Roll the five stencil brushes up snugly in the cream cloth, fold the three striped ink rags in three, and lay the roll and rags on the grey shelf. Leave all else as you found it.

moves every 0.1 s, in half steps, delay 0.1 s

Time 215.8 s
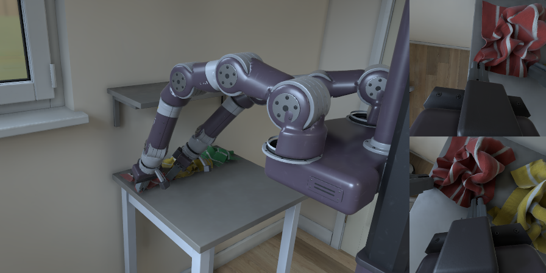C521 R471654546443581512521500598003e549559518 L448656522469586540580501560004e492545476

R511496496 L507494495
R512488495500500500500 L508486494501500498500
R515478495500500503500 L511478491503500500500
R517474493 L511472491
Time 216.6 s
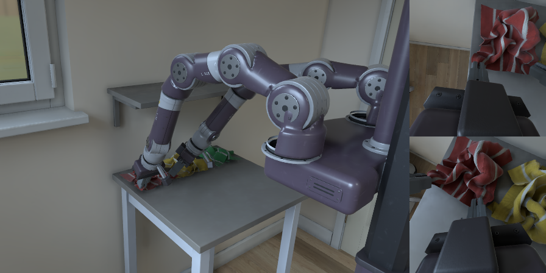C521 R474649544442581512521500598002e549549519 L450650520469585542580500560004e493538474

hold
hold
hold
hold
hold
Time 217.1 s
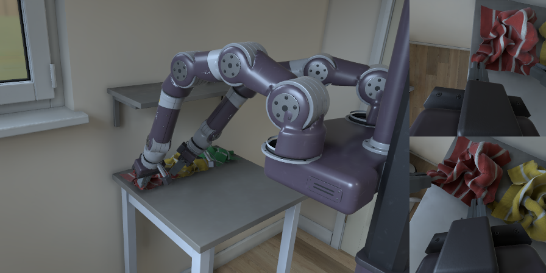C521 R475648544442580513521500598002e550549518 L450649520469585542580500560004e493538474

hold
R507500498
hold
hold
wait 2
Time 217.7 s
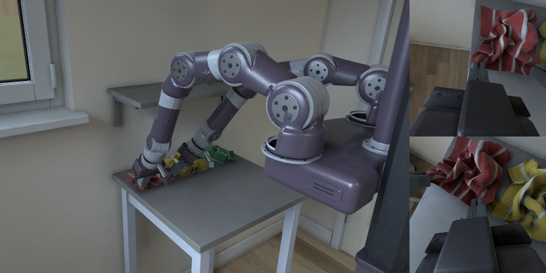C521 R475648544442580513521500598002e550549518 L450649520469585542580500560004e493538474

hold
R508490494 L507490495
R515482489499502502500 L512480489502502501500
R523470483 L517468483503504503500
R532462478 L522458477503504503500
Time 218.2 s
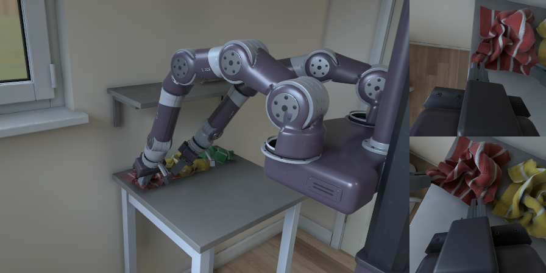C521 R476646543442580513522500598002e551547518 L451647519469585543581500559004e493536473

R535452475 L525450474504504501500
R538448475500502500500e538458477 L525448474506506502500
R537448476 L525446474503506503500
R534446479500502500500 L524444476503506503500
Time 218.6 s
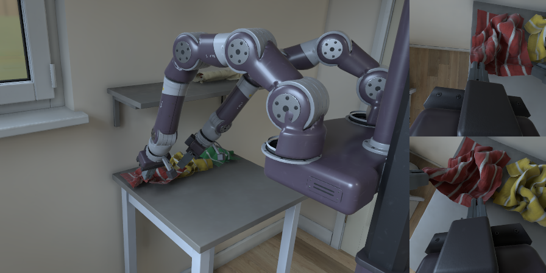C521 R483637538441580513522500597002e557538514 L455637513469583547583499556004e495526470

R530442481 L523440480503504503500
R529440482 L521440481502504501500
R527438484500502500500 L523438483502506501500
R526436483 L523434483
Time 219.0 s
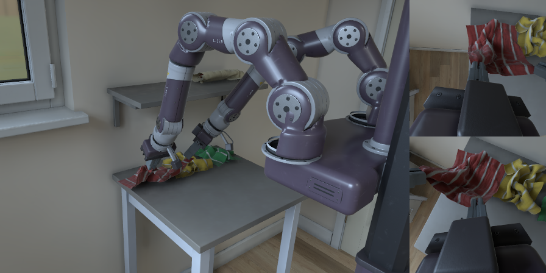C521 R489623534441580514524500597002e566525509 L460623509469581549585500553004e499511464

R524434484498502499500 L523432486503504500500
R525434487 L522434487504504501500
R523436491500502497500 L521438491502506501500
R522440496500504497500 L521442494502506501500
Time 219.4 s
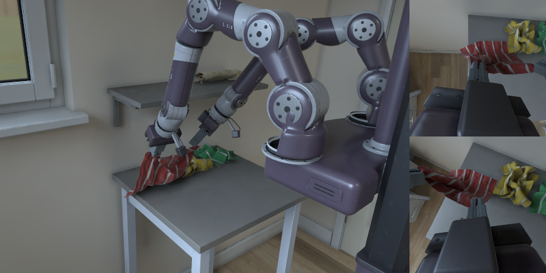C521 R494610531442580515525500597002e570512506 L464610506470580552586500551004e504499459

R523448498 L520448499500506500500
R524454505498504499500 L520454504500506500500
R531460513498506499500 L526460512500506500500
R538462523500506497500 L534462522500506500500
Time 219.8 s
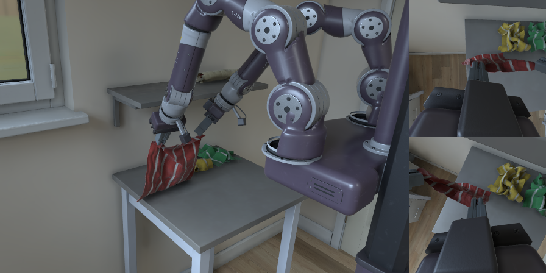C521 R499600532443581516528501596002e574502506 L468600506472580553588500547004e509491456

R548464531500506497500 L545464531500508500500
R552468537498508499500 L551468536498508499500
R554474539500508500500 L554474539498508499500
R551478539500508500500 L551478539498508499500
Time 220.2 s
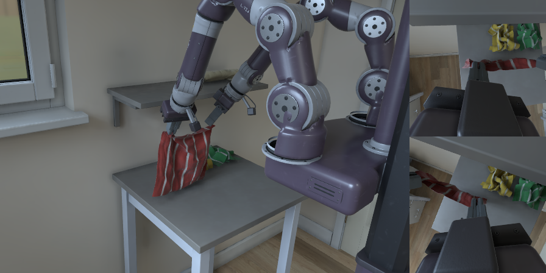C521 R509594540445581519533501594002e580494508 L478594514475580554591500542004e517486458

R542486531500508497500 L540484530
R528490522 L528490519500504500500
R515496510 L515494510
L506498502500502500500
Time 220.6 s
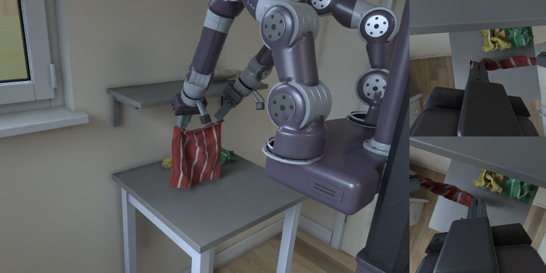C521 R515592545446582520536501593002e583491510 L484592519477581554592500540004e521485459

hold
hold
hold
hold
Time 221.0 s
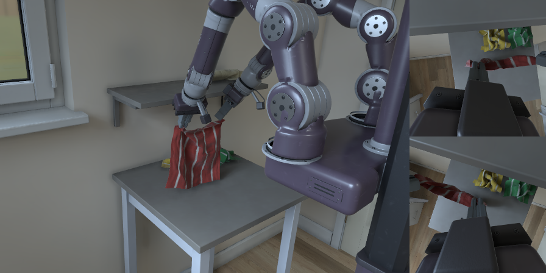C521 R515592545447582520536500593002e583491510 L484592519477581554592500539004e521485459

R500498500
hold
hold
hold
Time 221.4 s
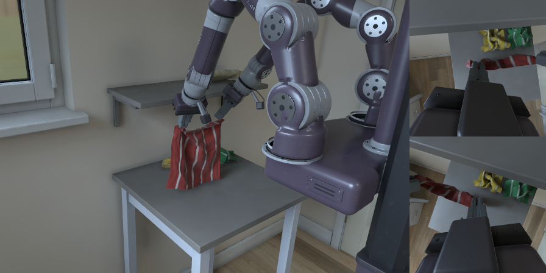C521 R514592545447582520536500593002e583491510 L484592519477581554592500539004e521485459

R501498498
hold
hold
hold
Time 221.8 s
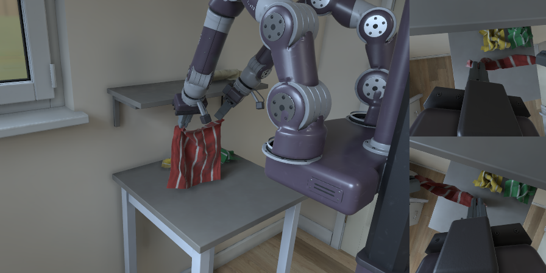C521 R514592545446582520536500593002e583491510 L484592519477581554592500539004e521485459

hold
hold
hold
hold
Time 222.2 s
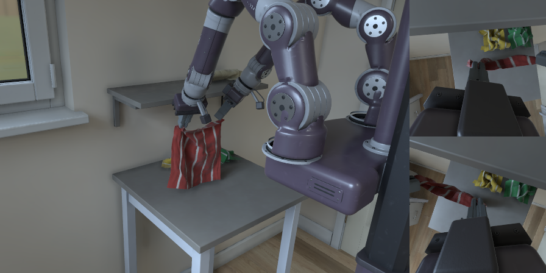C521 R514592545446582520536500593002e583491510 L484592519477581554592500539004e521485459

hold
hold
hold
hold
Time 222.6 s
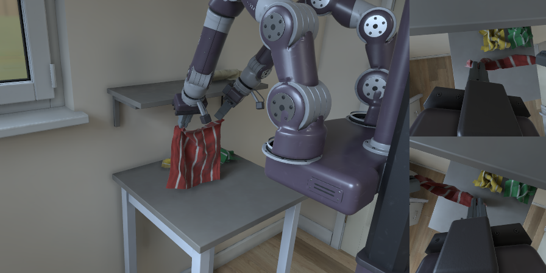C521 R514592545446582520536500593002e583491510 L484592519477581554592500539004e521485459

hold
hold
hold
hold
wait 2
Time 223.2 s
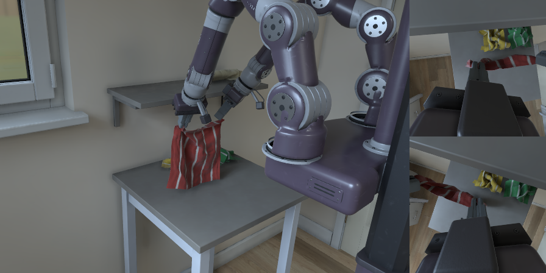C521 R514592545446582520536500593002e583491510 L484592519477581554592500539004e521485459

hold
R501500498500502500500
R505502497500506500500 L504502495500498500500
R512506492500512500500 L508506488
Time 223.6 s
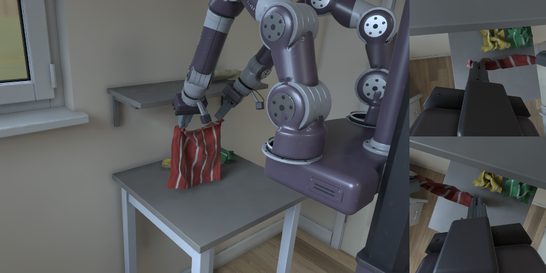C521 R515592545447582521538500593002e583492509 L484592518477581554592500540004e521485459

R520512489500522497500 L513514479498496499500
R527520484497530495500 L517520475498494499500
R531526479497528495500 L519524475498494499500
R531528479497522495500 L521528473497496500500
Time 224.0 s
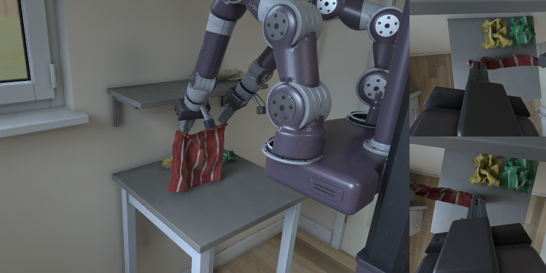C521 R519596542454584529554501584002e587496504 L487596514476582553590500543004e522487459

R530530478497516495500 L524530473496496499500
R528532480497510495500 L524530476
R527532478497508495500 L524532476497498497500
R526534480498508496500 L524534476497498497500
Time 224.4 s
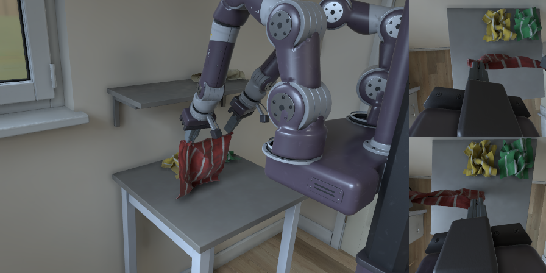C521 R525603538460586531561500579002e589501501 L491603509475583550589500545004e522490460

R524534478497506497500 L524534478496498499500
R524534478497504497500 L524534478496498499500
R524534478495504496500 L524534478496498499500
R524534478495506496500 L526534480495498496500
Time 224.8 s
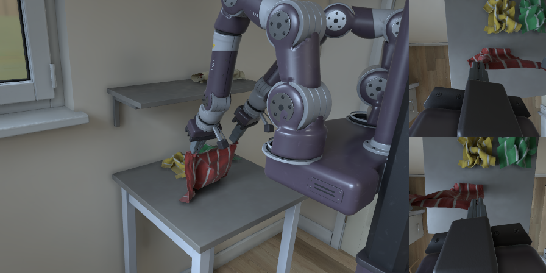C521 R529610534462588531564501577002e590505499 L495610505475584547589500546004e522493461

R524536478 L524534481495498496500
R524536478498502496500e502522494 L523536480
R524536478498502496500e495518496 L524534478496498499500
R523534480497502497500e493516496 L527534478494498498500
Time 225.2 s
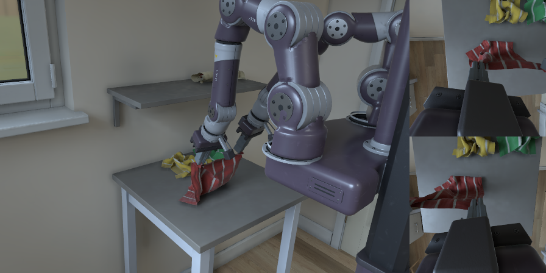C521 R534618529466589530566500575002e591510498 L501618500476587544588500547004e521500465

R521534479497502497500e491514498 L526534480e496526520
R522532477e487512499 L524534478497498497500
R524534478498500499500e486512498 L523534480497498497500
R525534477497500497500e486514498 L524534478497498497500
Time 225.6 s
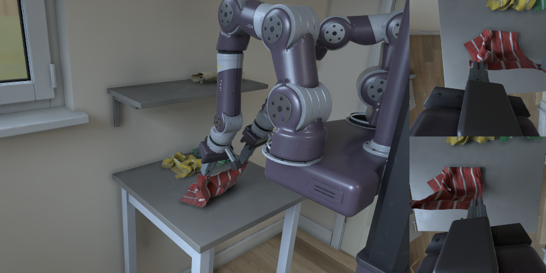C521 R538626525468590529567500574002e589513497 L505626496477588541587500549004e521505469

R525532477e486514498 L524532478496500499500
R522532477498500499500e486514498 L524532476496498499500
R525534477497498497500e486516498 L525532477497498497500
R525532477e486516498 L525532477495498496500
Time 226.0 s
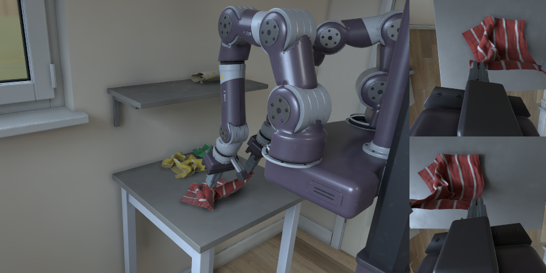C521 R543633520470591527567500575002e586516497 L510633492478590539587500550004e521512472

R524530478497498497500e487518497 L524532476
R524532476497496497500e485520495 L524534476497498497500
R524532476498496499500 L525534477497498497500
R522532477498496499500e483522496 L524532478494498498500
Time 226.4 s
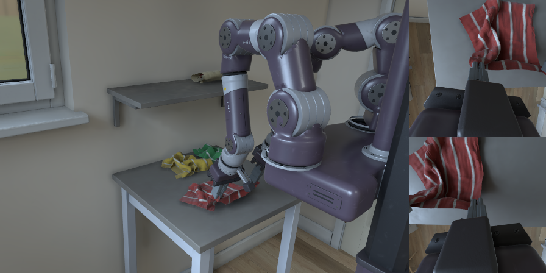C521 R547640516471592525565500576002e584519497 L514640488479591536586499551004e522517474

R522532477498496499500e480520496 L522532477
R524532476497496497500 L522532477497500497500
R524532476497494497500 L524534473495500496500
R521528476498494499500e478522494 L522530477494500498500
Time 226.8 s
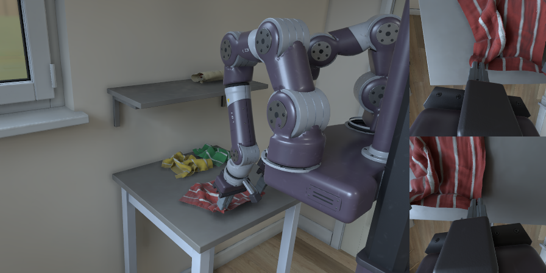C521 R552647511471593522562500578002e581525495 L519647482481592533586500551004e524526477

R522530477498494499500 L522530474494500498500
R518528479498492499500 L518528479497500497500
R514520483498492499500e481518497 L514522483497500497500
R510512488498496499500 L510512488
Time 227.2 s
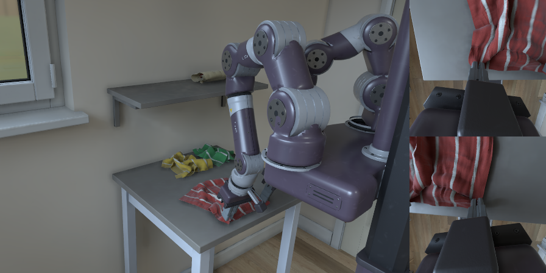C521 R556653507471594520558500581002e576530494 L523654478482594530586500551004e525533479

R505506494 L507506492
hold
hold
hold
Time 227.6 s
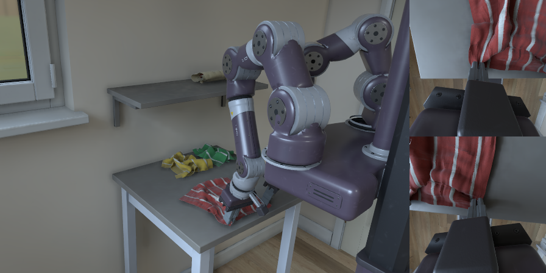C521 R557654506472594520558500582002e575531494 L524655477483594529586500551004e525534480

hold
R501502498 L500502500
R503506500500500500508 L500506500500500500507
R504506501 L498506499
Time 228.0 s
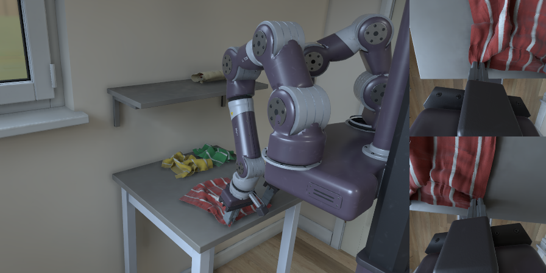C521 R557655506472594520558500582009e575532494 L524655477483594529586500551011e525535480

R505502504500500500508 L495502496500500500506
R506498505 L495498496
R506498505500500500507 L497498495500500500506
R506498505 L494498495
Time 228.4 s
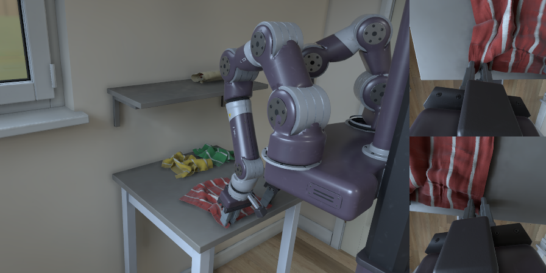C521 R558655507472594519558500582024e575532495 L523656477483594529586500551023e523535479

R505500507502500501506 L494498495500500500507
R505498507 L495498496
R506498505500500500506 L495498496500500500506
R506498505 L494498495
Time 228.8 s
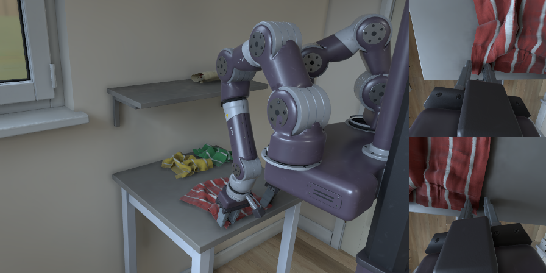C521 R558655509472594520558500582036e576532497 L521656476483594529586500551036e521535478

R506498505 L494498495
R506492505 L495492493
R506482505 L495482493
R508470509 L491470495
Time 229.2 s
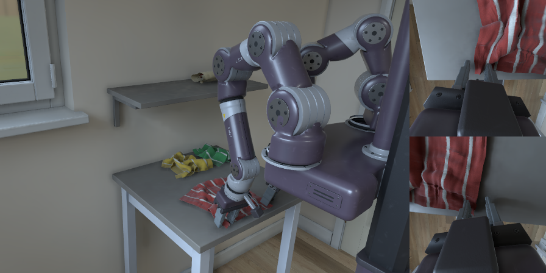C521 R560654510472594520558500582036e577530498 L520654475483594529586500551036e519534476

R507462514 L485462495
R505460515 L483460498
R504462517 L482462500
R501476511 L490476499
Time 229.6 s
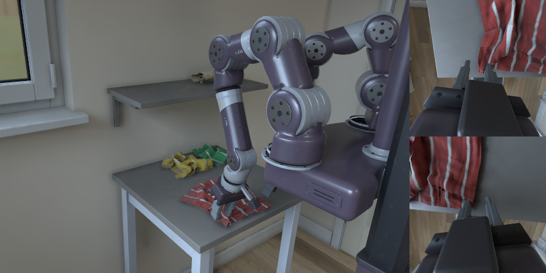C521 R560646513471594520558501582036e580522501 L516646475483594529586499551036e516525472

hold
hold
hold
hold
R500498500501496498500 L500498503499504502500
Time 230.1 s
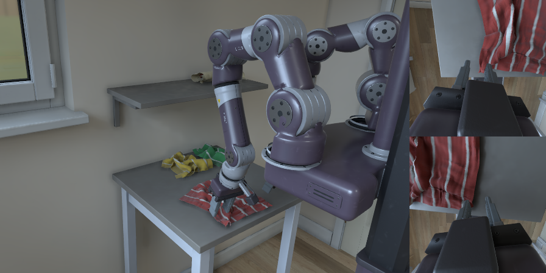C521 R560645514472594520558500582036e581522501 L516645475483594529586500551036e515524471

R499498502501492496503 L499498504497508503504
R496498502501486493500 L498496506495516503500
R492498503502480491503 L498496509490522502504
R492498503502476489500 L495496512489526504500
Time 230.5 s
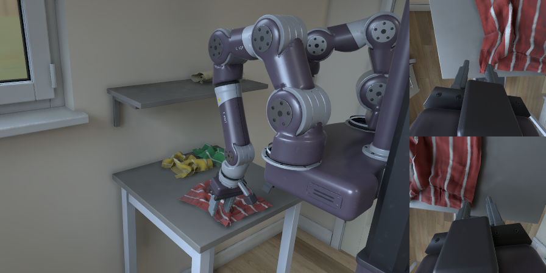C521 R559645514474595518552498586039e580521502 L515645476484595528590502544044e516522472

R490498505502474489500 L497496513489528504503
R490498505502474489500 L497496513489528504500
R492498503502474489500 L498498511489528504503
R492496503501474490503 L498498511489528504500
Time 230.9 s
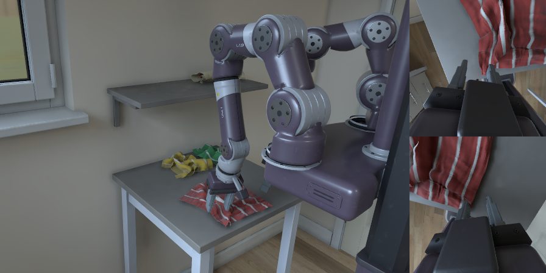C521 R557644515479596516534493594039e577520503 L514644479486596523597508525050e517520473

R492498503501474490500 L496498510490528502503
R492498503502474491500 L496498510490528502500
R493498502502474491500 L498498511490528502503
R493498502501474490500 L499498510492528503500
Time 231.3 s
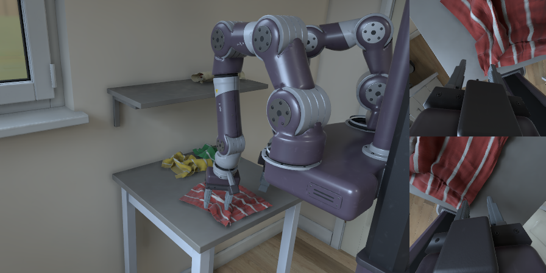C521 R555644516483598513515490598042e574519505 L513644481489598518599510504056e518518475

R492498503501474490500 L498498511492530503500
R492500503502474491500 L499498510490530502500
R493500502502472491500 L498498511490528502505
R492498501502472491500 L498498511493528502500
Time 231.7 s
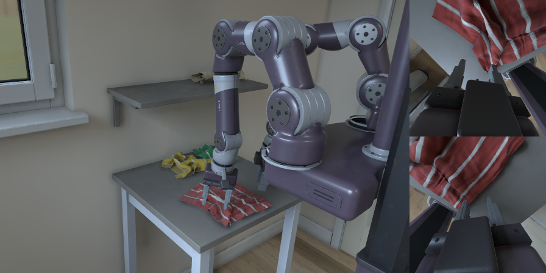C521 R553644517487599511495488599042e569519507 L513644484491599513598512482061e519517476

R492498501501474493500 L499498510493528502500
R494500500499472492500 L499500510492532501500
R494502500498468490500 L501502511490534499505
R493504499497466492500 L501502514491536498500
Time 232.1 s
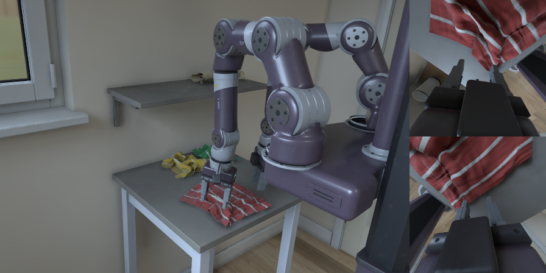C521 R552644517491599509477489597042e565519508 L512644486492599510592511463061e519517477

R491504498497464492500 L502502513491538498500
R493506499495464493500 L502504510491538498500
R493508499495468493500 L502508510493534496504
R494508498495472493500 L502510510493530496500
